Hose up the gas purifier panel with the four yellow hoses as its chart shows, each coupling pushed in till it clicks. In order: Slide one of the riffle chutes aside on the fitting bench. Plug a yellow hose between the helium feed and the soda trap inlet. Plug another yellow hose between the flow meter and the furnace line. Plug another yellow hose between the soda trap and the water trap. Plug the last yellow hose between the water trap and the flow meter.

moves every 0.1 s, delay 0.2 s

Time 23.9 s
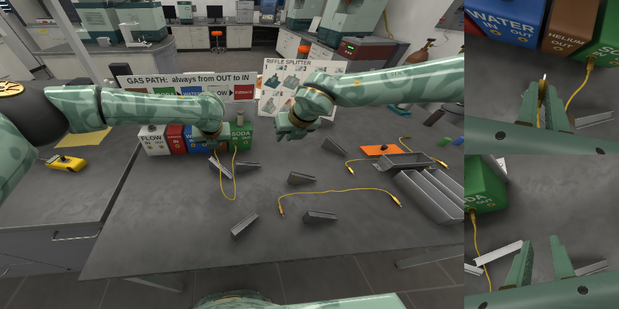C546 R544584354497590543600500508024e605515294 L482598358496591542600500508011e423532302

R503499498 L501516509
R501500499500500500500 L499511505500500500500
L499505502
R500499499
L500499500
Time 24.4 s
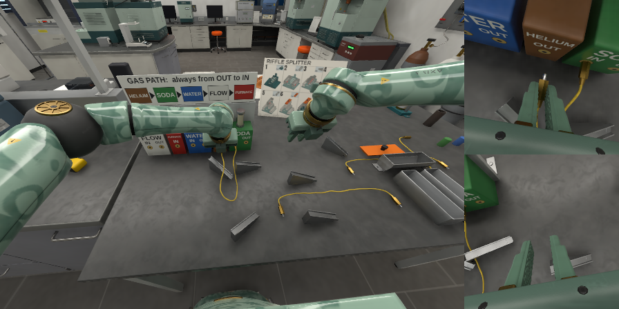C546 R551582351497591542600500508024e611515289 L487608364497591542600500508011e430539304

hold
L499499500
L498500504
L497502509
L496504512
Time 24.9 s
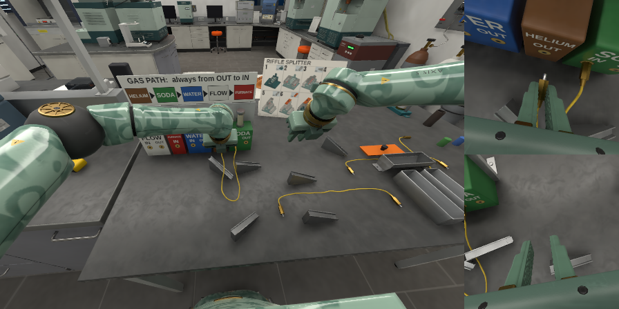C546 R551582351497591542600500508024e611514289 L487608364496591542600500508011e431540304

L496505512
L497505508
L499504504
L499502503
L499501504
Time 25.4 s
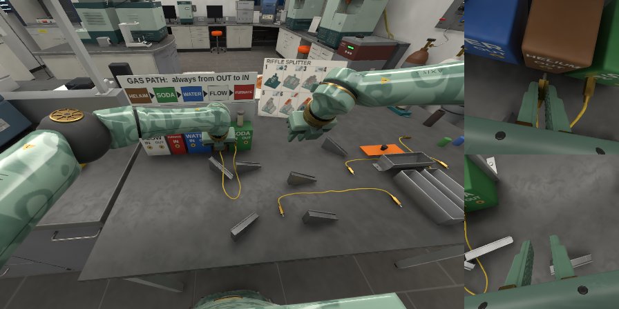C546 R551582351497591542600500508024e611514289 L485611370496591542600500508011e432543304

L499500507
L500500509
L499499510501500500500
L499500514
L498500516503500500500
